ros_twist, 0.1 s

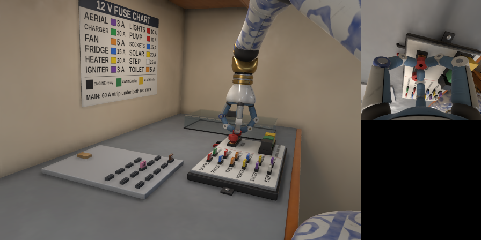R 506 -295 51, -2 7 -100, -100 3 2, 20, tips 0 -18 132, 16 9 132, -15 8 132. Base. Camera 144 435 254, 61 -76 -21, -77 -63 5

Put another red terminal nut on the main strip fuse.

twist: {linear: {x: 0.000, y: -0.001, z: 0.006}, angular: {x: 0.07, y: -0.16, z: 2.19}}
gripper: {position: 0.023}
thumb: {thumb_x: 0.000, thumb_y: 0.000, thumb_z: 0.000}
index: {index_x: 0.010, index_y: 0.006, index_z: -0.003}
middle: {middle_x: -0.011, middle_y: 0.003, middle_z: 0.000}
cmd_vel: {linear: {x: 0.000, y: 0.000}, angular: {z: 0.00}}
